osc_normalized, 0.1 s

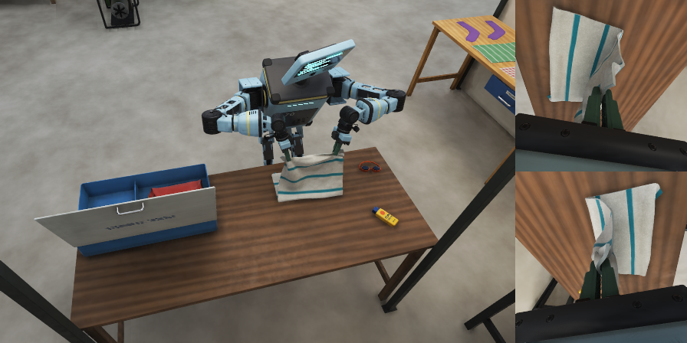R 447 -149 246, 28 24 -93, -96 8 -27, 4. L 462 97 247, 25 -25 -94, 97 0 26, 5. Base. Camera 1544 -614 1488, -63 18 -75, 24 97 3

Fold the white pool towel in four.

[-0.012, -0.002, 0.073, 0.002, 0.005, 0.007, 1.00, -0.021, -0.002, 0.071, -0.009, 0.010, 0.006, 0.95, 0.000, 0.000, 0.000]
